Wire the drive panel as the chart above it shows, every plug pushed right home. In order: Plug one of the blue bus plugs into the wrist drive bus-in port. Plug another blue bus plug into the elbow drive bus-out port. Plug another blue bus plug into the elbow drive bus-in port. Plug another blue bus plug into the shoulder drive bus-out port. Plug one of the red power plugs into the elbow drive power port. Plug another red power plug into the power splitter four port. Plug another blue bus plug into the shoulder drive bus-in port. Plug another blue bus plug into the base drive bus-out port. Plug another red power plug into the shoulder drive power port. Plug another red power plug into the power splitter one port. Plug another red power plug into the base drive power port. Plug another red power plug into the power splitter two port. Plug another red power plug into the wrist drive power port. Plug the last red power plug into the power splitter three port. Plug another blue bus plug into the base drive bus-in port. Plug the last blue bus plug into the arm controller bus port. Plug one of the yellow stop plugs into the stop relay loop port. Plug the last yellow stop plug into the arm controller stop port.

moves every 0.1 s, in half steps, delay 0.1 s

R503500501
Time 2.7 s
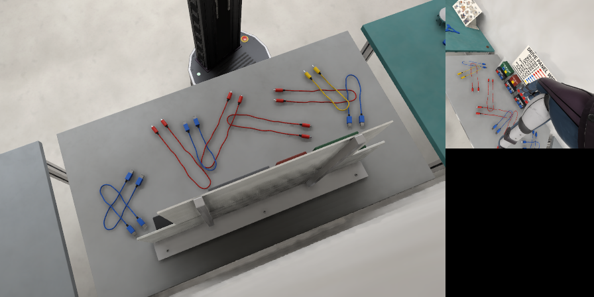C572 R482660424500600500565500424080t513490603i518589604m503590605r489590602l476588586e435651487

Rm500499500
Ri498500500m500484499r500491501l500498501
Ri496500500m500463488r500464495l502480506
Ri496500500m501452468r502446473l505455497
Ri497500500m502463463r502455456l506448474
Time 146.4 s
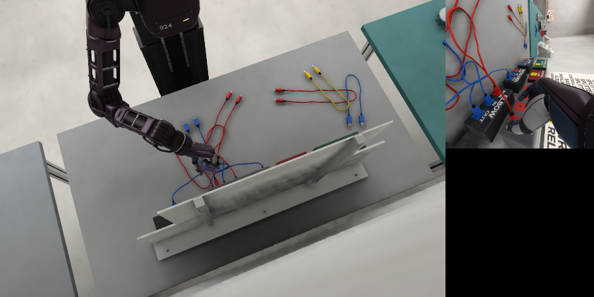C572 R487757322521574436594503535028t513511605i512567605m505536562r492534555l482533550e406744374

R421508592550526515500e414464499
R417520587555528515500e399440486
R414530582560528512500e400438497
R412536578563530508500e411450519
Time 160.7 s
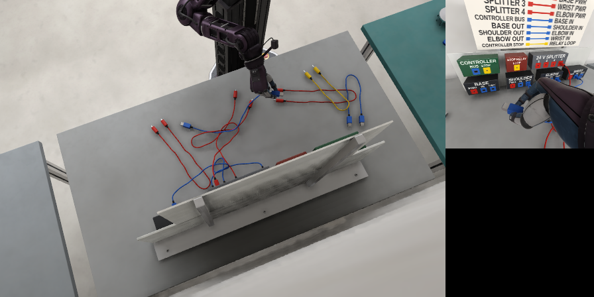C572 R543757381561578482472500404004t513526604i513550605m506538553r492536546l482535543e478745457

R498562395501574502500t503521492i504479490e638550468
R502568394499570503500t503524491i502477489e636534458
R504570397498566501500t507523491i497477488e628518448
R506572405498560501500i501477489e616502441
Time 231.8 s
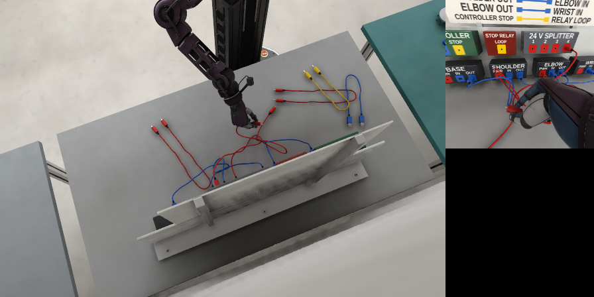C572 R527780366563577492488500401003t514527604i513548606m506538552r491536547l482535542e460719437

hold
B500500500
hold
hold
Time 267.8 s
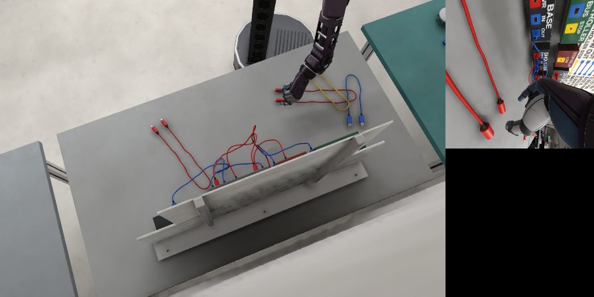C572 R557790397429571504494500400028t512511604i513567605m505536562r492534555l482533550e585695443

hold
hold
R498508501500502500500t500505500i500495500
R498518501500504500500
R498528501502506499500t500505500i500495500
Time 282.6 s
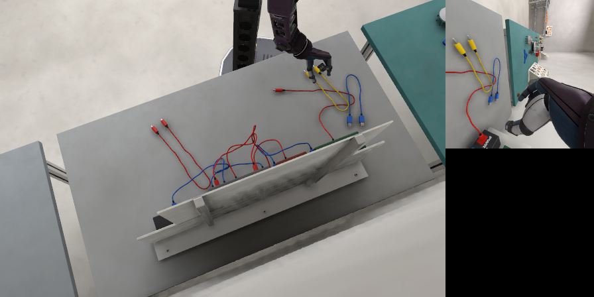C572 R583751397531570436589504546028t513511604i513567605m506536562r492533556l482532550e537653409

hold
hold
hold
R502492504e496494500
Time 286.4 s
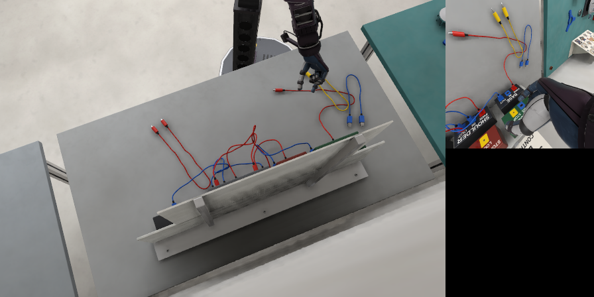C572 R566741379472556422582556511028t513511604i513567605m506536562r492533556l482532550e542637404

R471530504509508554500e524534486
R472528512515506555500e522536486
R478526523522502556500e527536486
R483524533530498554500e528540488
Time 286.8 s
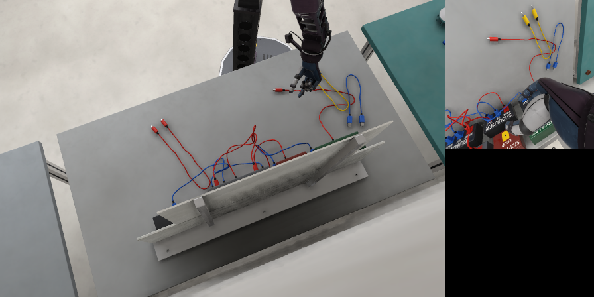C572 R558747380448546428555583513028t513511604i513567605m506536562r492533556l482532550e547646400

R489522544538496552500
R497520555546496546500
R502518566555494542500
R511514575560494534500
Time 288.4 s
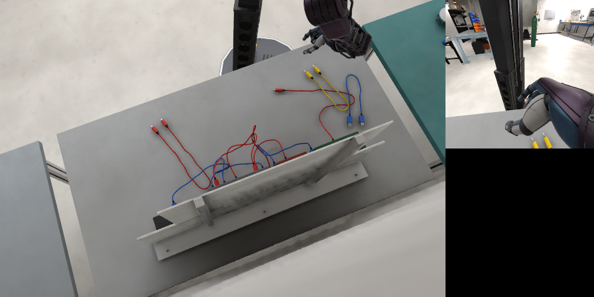C572 R574751429436577500505505600028t513511604i513567605m506536562r492533556l482532550e564666398

hold
R502498504
R499498503
hold
hold
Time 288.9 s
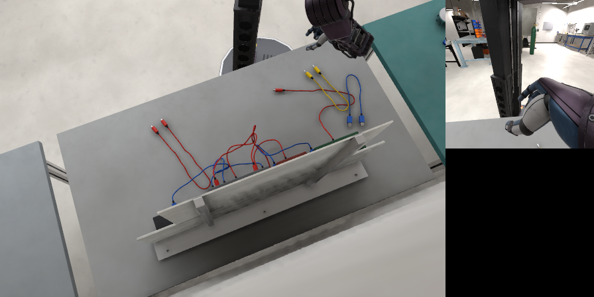C572 R575751431437578504505500600028t513511604i513567605m506536562r492533556l482532550e564667398

hold
hold
R501500502
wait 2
B499497500
B496487500
B491475500
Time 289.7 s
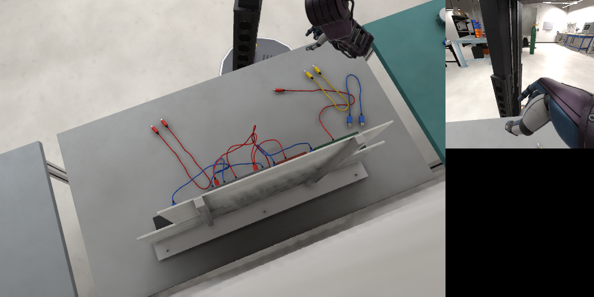C572 R575751429437577503505500600028t513511604i513567605m506536562r492533556l482532550e563667396

R495502496 B487464499
B485459499
B485458499
B487463500
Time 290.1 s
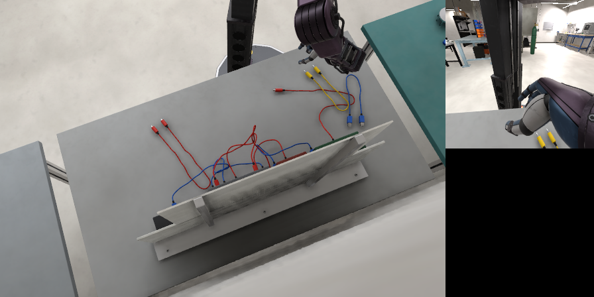C572 R565751412437578504506500600028t513511604i513567605m506536562r492533556l482532550e554667380

R505498509 B491474500
B495487500
hold
hold
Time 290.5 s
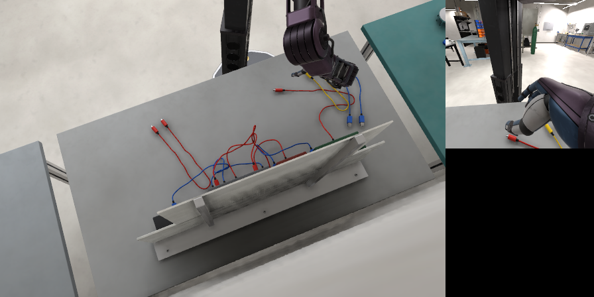C572 R561751406437578504506500600028t513511604i513567605m506536562r492533556l482532550e550667373

hold
hold
hold
hold
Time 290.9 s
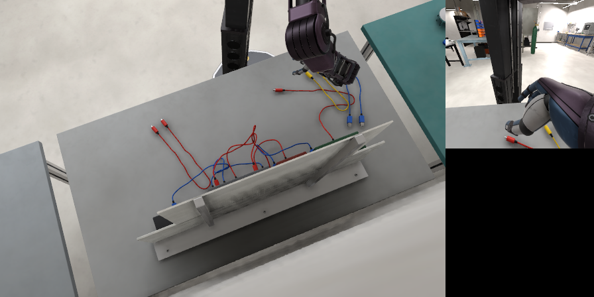C572 R562751407437578504506500600028t513511604i513567605m506536562r492533556l482532550e551667374

hold
hold
hold
hold
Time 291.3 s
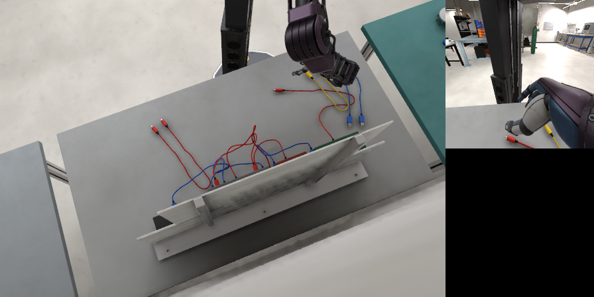C572 R562751407437578504506500600028t513511604i513567605m506536562r492533556l482532550e551667374

R501530502
R501562502
R502596504
R501616502
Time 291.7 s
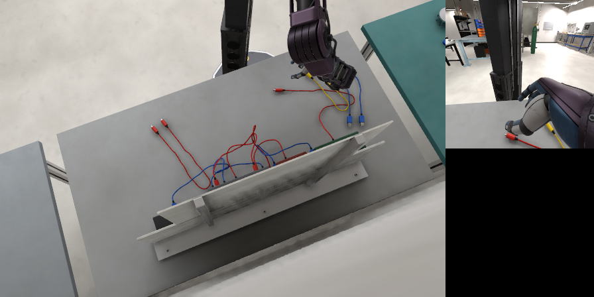C572 R562762406437577504506500600028t513511604i513567605m506536562r492533556l482532550e555675375

R499622503
R495614503
R493594504
R493570504
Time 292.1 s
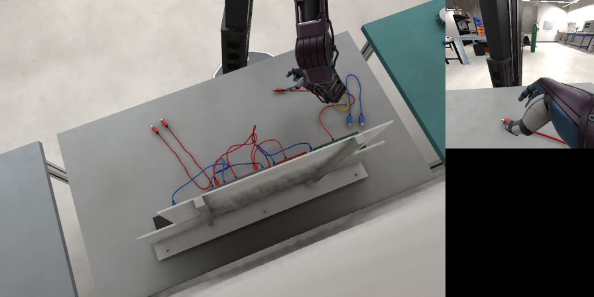C572 R561784407436577504506499600028t513511604i513567605m506536562r492533556l482532550e561693382

R495538503
hold
hold
hold
R494510505499498498500t500505500i500495500
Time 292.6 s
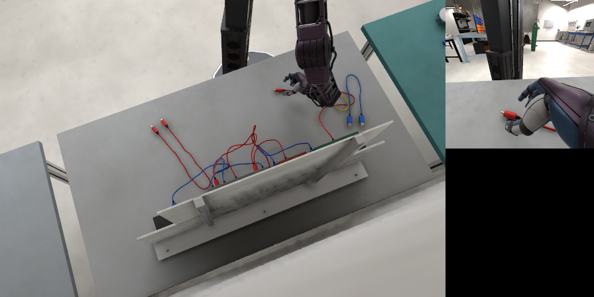C572 R560789407437577504506500600028t513511604i513567605m506536562r492533556l482532550e562697385

R487520509
R483530511500496500500i500495500
R484532508500494500500t500504500i500495500e510524520
R488530506t500504500i500495500
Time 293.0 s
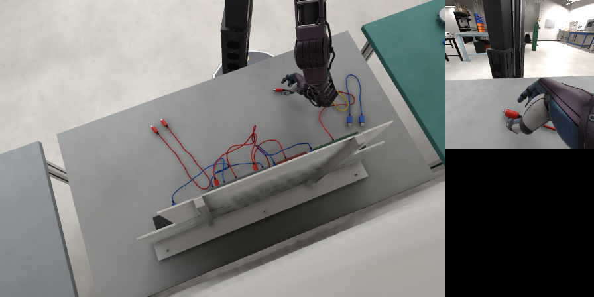C572 R558794408437578502504500600021t513515604i513562605m506536562r492533556l482532550e563701388

R494526505i500495500
R497520504t499504500i500495500
R499512503t499504500i500495500
Ri500495500
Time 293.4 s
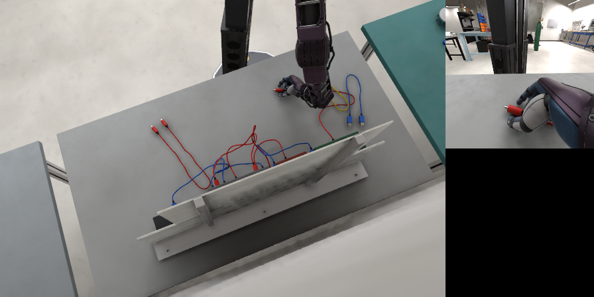C572 R556798409437578502502500600015t513519604i513557605m506536562r492533556l482532550e564704390

Rt499504500i500495500
Rt499505500i500494500
Rt499505500i500494500
Rt499505500i500493500
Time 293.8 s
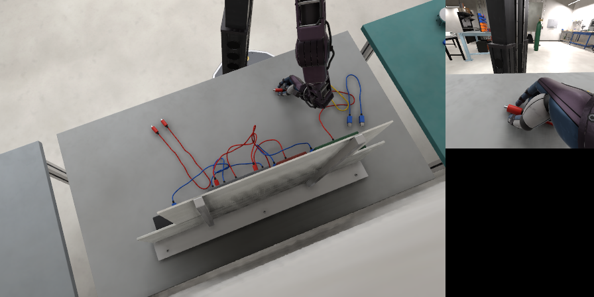C572 R556798409437578502502500600010t514522605i513553606m506536562r492533556l482532550e564705391

Rt499505500i501492500
Rt499505500i501492499
Rt500505498i501492497
Rt500513495i502484493m500500498r500501498l500501499
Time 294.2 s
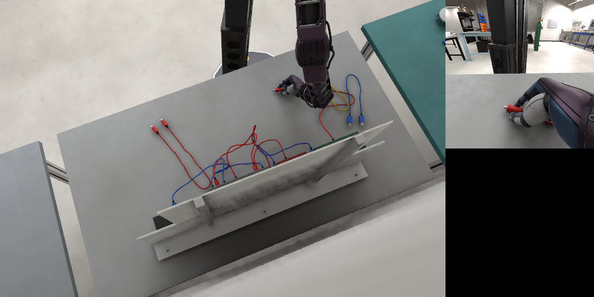C572 R556798409437578502502500600003t514527605i513549607m506536562r492533556l482532550e564705391

Rt501521491i504476488m500500497r500500497l500500498
Rt502524490i505475488
R500488496t502526489i505474487m500500497r500500498l501500498
R501464484i505474486m500500497r500500498l501500498
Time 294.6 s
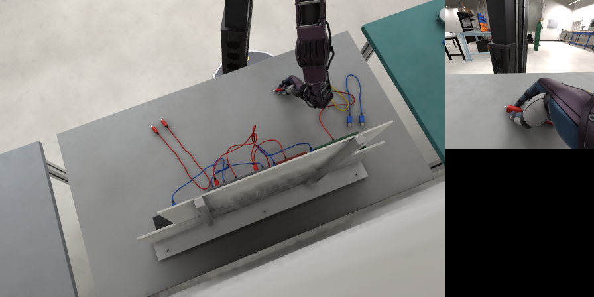C572 R556798409437578502502500600002t514527604i514547606m506536559r492533553l482533548e564704390

R490442467496486500500t502523491i504477489r500500498
R473430451491464500500t502515495i503484494m500500497r500500498l500500498
R456432440487444497500t502514496i502486495r500500498l500500498
R444436430485434497500t503517494i501483493m500500497r500500498
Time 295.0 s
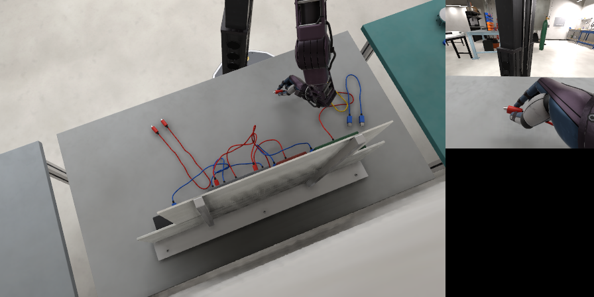C572 R553787400438578489487504599002t512527604i518547606m506537556r492533551l483533546e560691381

R438444426487432496500t505519493i499481491r500500498l500500498
R434450424486434494500t506522491i502478489m500501498
R434456424487436493500t506524490i503476488r499501499l500501499
R434458424489438492500t505527488i505475486
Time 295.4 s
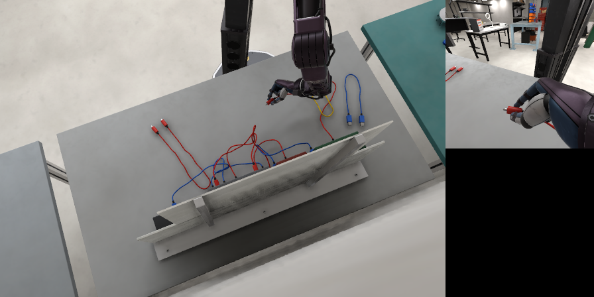C572 R541777384455578456445515582002t513527604i514547606m506537553r492533549l482533544e553678376

R437462424491438491500r500501499
R436464423490440489500r500501499l500501499
R441468424492442488500i505475487
R444470425495446489500
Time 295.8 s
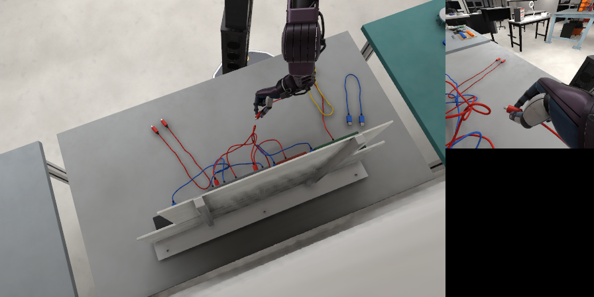C572 R528770368482576438418524552002t514527604i513547606m506538553r492535548l482534543e545667374

R450474429495448489500
R454476431495450491500t502527488i505472485r500501499l500501500
R458480436497454490500
R463482440499458489500
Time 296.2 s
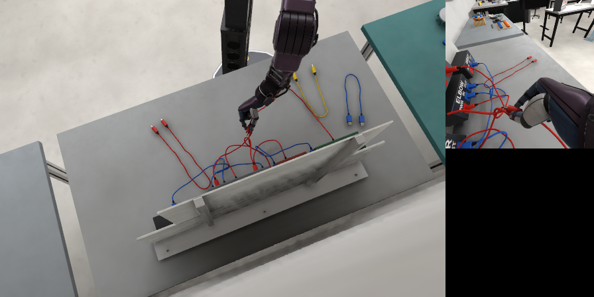C572 R520765356507575434408530524002t514528604i514547606m506538553r492535547l482535543e542662374

R467484445500460491500
R474486448501464493500
R478490453501466493500
R481492454501468493500t504524491i504475488
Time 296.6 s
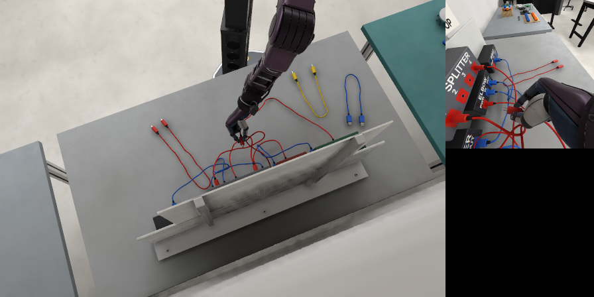C572 R513762343532573440407537496001t511528604i514547606m506538553r492536547l482535543e540660374

R485494454501468493500t504521493i503478490
R490496454501470493500t504519493i503480491
R493498452502474495500t504516495i502483493r500501500
R499500449501478497500t504514496i502486495
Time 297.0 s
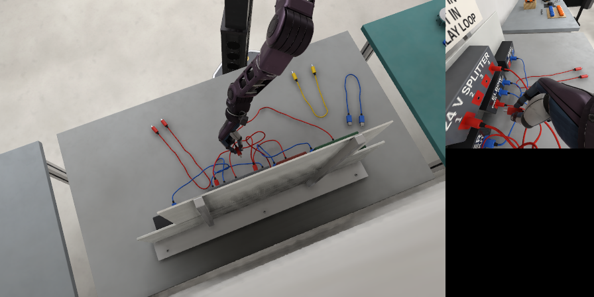C572 R510762334547572448412542477002t510527605i514547606m506538553r492536547l482535543e539663374

R506504445501484497500
R514508448t505513496i496486494
R514506461t506515495i500484493
R511502481t506518494i503481492
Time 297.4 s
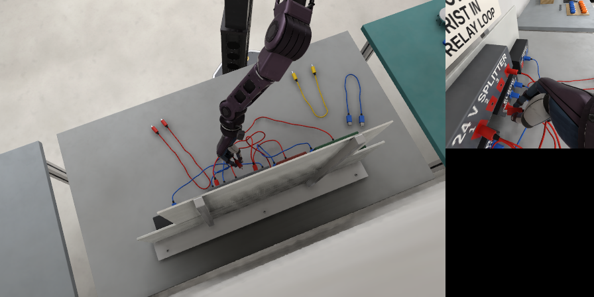C572 R511763324553571454415543470002t510527605i514547606m506538553r492536547l482536543e540668375

Rt504515495i502486494
Rt503515495
Ri502486495
hold
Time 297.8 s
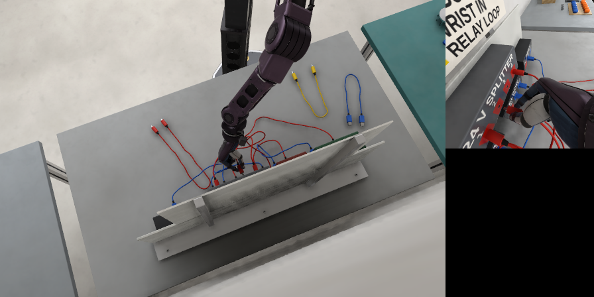C572 R512763321553571453415543470003t513527605i513547606m506538553r492536547l482536543e540669375

hold
R505500504t501514496i503485494
hold
hold
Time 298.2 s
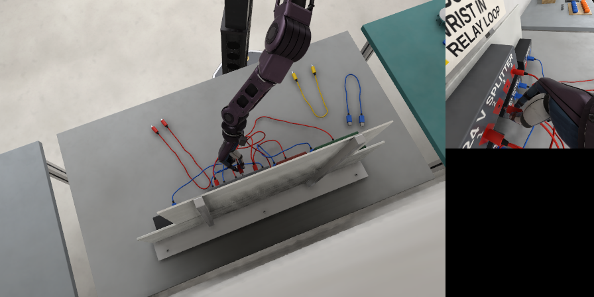C572 R512763322553571453415543470003t513527605i514547606m506538553r492536547l482536543e540669375

R504498503
hold
hold
R504496503505504502500
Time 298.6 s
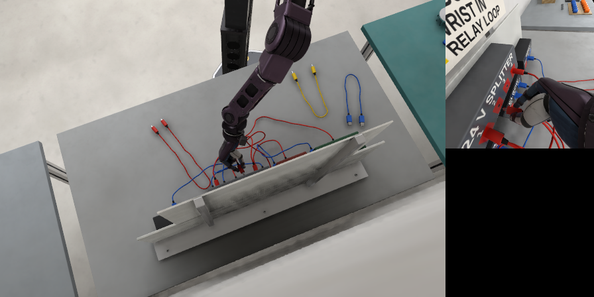C572 R512763322553571453415543470003t512526605i515546606m506538553r492536547l482536543e540669375

R504494503512508505500
R505492502514512506500
R504492498514512506500
R505494497
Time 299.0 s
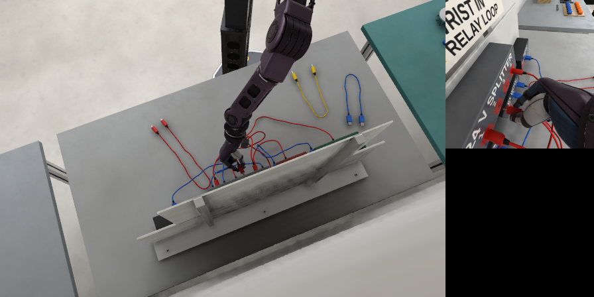C572 R512763321548576456412543478003t512526605i515546606m506538553r492536547l482536543e540666375

R504496495504502503500
R505498497
R505498497
R506498499
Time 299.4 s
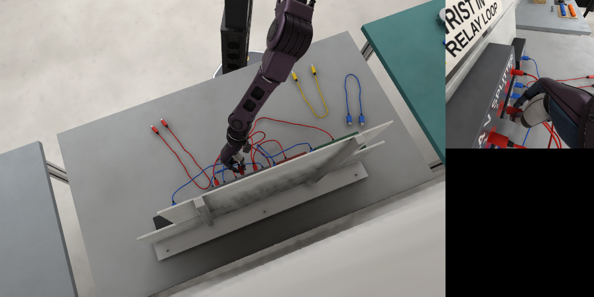C572 R512762320546578457411542481003t512526605i515546606m506538553r492536547l482536543e540666375

R505498497
R505498497
R507498496
R510498497503506501500
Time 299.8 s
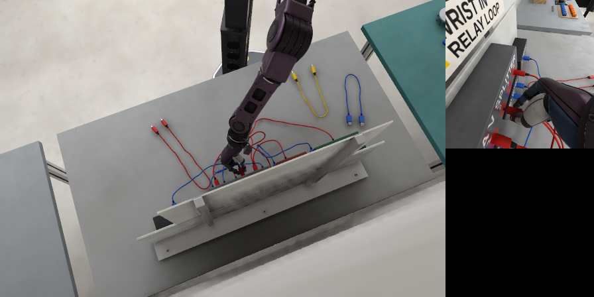C572 R513762319546578457411542481003t511527605i515547606m506538553r492536547l482536543e540666375

R510498497504510503500t503516495i501485494
R510496497503508501500t504519493i502482492
Rt505521492i502479491
Rt506523490i504477489
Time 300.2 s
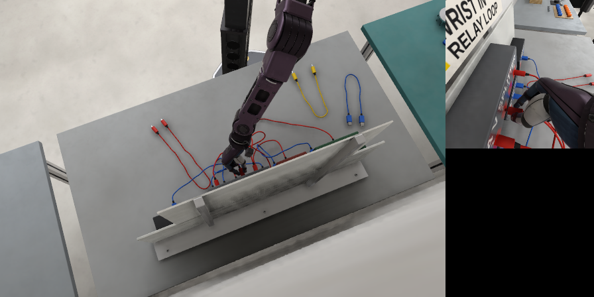C572 R513762318543579457410542486002t510527605i514547606m506538553r492536547l482536543e540666375

Rt507525489i505474487
Rt507526488i505471484
hold
Rt507525489i505472485
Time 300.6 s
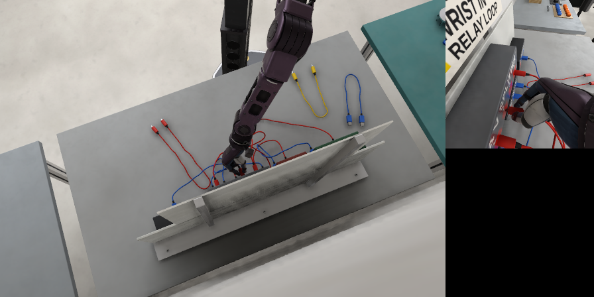C572 R513762318543579457410542486001t510529604i514547606m506538553r492536547l482536543e540666375

Ri505473486
R507498501
R509498500t507524490i505474487
hold
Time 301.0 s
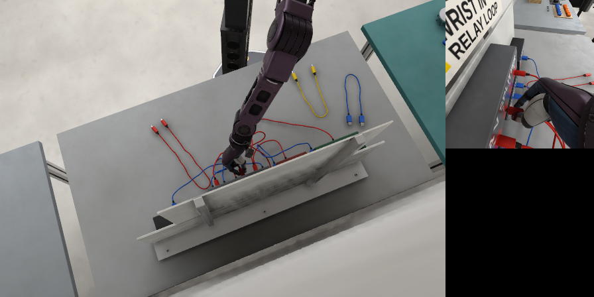C572 R513762318543579457410542486001t509529604i514547606m506538553r492536547l482536543e540666375

hold
R509498500
hold
hold
R509498500
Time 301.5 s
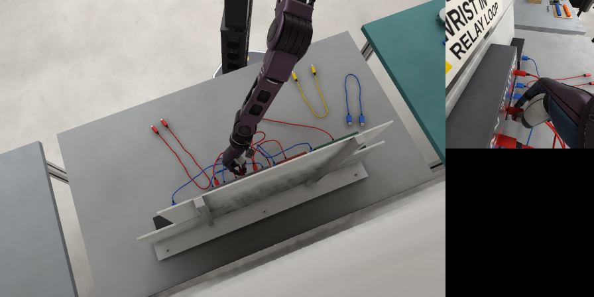C572 R513762318543579457410542486001t509529604i513547606m506538553r492536547l482536543e540666375

hold
hold
R504498503500500500500
hold
hold
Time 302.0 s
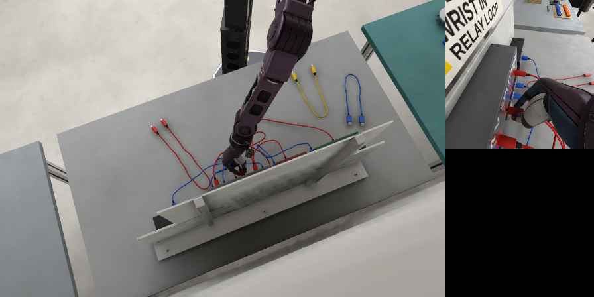C572 R513762318543579457410542487001t510529604i513547606m506538553r492536547l482536543e540666375

hold
R503498505
hold
hold
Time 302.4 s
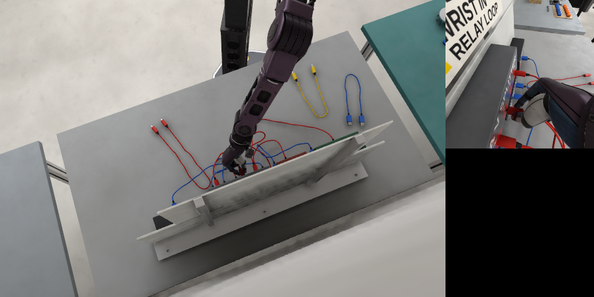C572 R513762318543579457410542487001t510528604i513547606m506538553r492536547l482536543e540665375

hold
R503498505
hold
hold
hold
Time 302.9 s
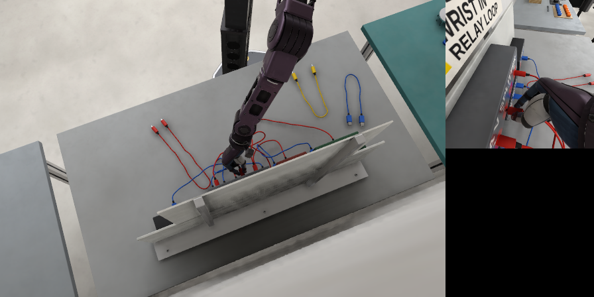C572 R513762318543579457410542487001t510528604i513547606m506538553r492536547l482536543e540665375

hold
R505498504t504514495i503485494
R508498503t500501500i500499500
R509500500t500498500i499502500
R509500500t500496500i499503499
Rt501492500i498509499m500500502r500500501l500500501
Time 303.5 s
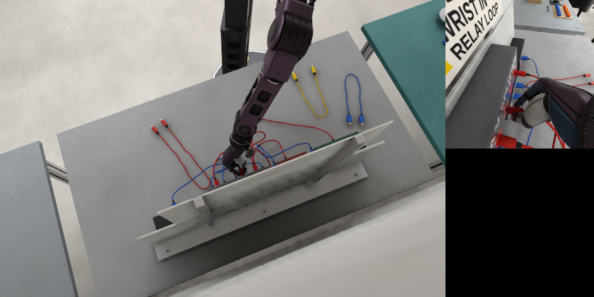C572 R514762317543579457410542487004t509527604i513550607m506538553r492536547l482536543e540666375

Rt502493500i499508498r500498503l500498502
Rt502498500i499506499m500499506r500498506l501498505
Ri500501500m500499503r500499503l500499503
R503498510t501503500i500499500r500500502l501498503
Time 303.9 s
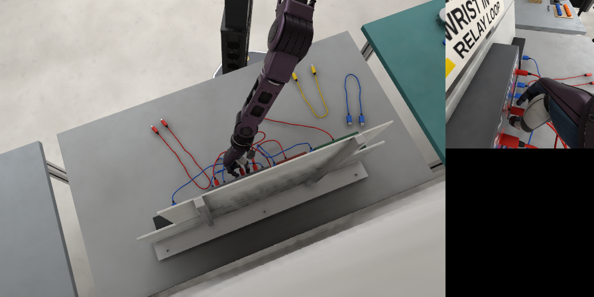C572 R514762317543579457410542487013t511521604i512557605m506537557r492534551l482534546e540666375

R499500516t501502500m500499503r500500502l500499502
R498500523i500498500l501499502
R498500526498500501500
R498500526m499500502r500500502l500500501
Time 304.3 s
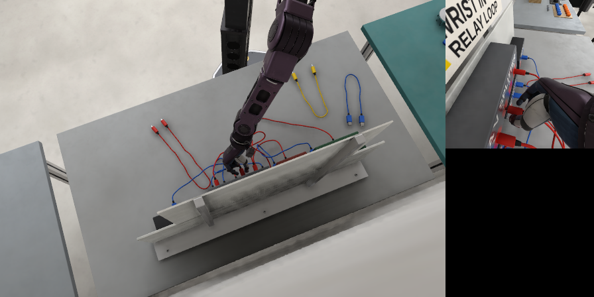C572 R514763319543579457410542487009t512523604i512556605m506535560r492534553l482532549e540664374

R498502526l500500501
R497500521500498500500
Rm500501501r500499501
R502498508
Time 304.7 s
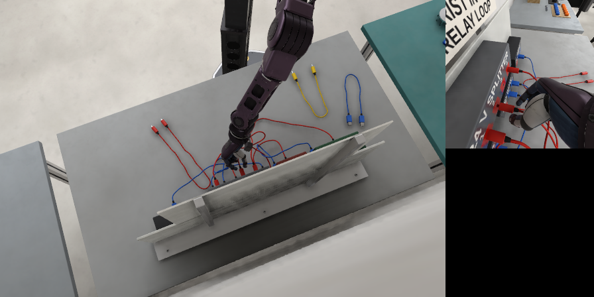C572 R513763323544579457410542486009t512523604i512556605m505535561r492534555l482532550e540664374

hold
hold
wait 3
R505496504
hold
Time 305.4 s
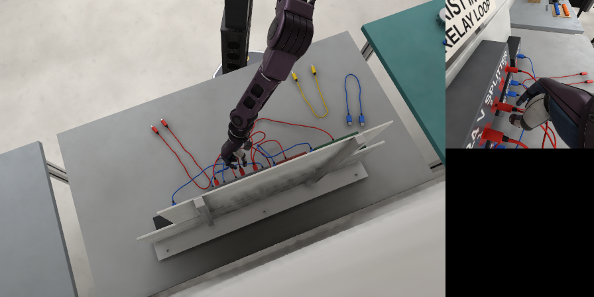C572 R512763323544579457410542486009t512523604i512555605m505536562r492533555l482532550e540664374

hold
hold
R504502503t501504500i501495500
R504504503
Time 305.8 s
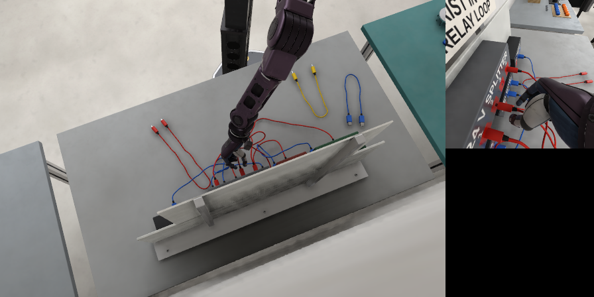C572 R513763323544579457410542486009t512524604i512555605m505536562r492533555l482532550e540663374

R504504503t500504500i500495500
Rt500504500i500495500
R504498503i501495500
R504496500t500504500i501494500
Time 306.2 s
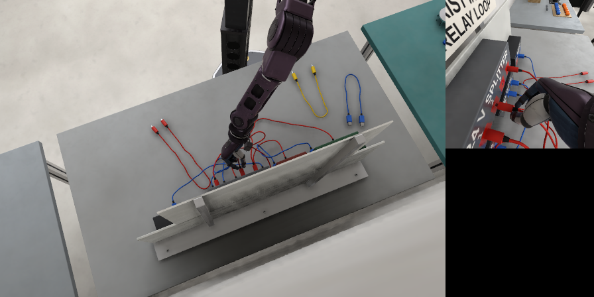C572 R513764323544579457410542486001t513528604i513549606m505536562r492533555l482532550e540664374

R507494496t500504500i501494499
R509492491t500501500i500497499
R510494488t501505498i501493497r500500499
R511496486t503510496i502488495m500500498r500500498l500500498
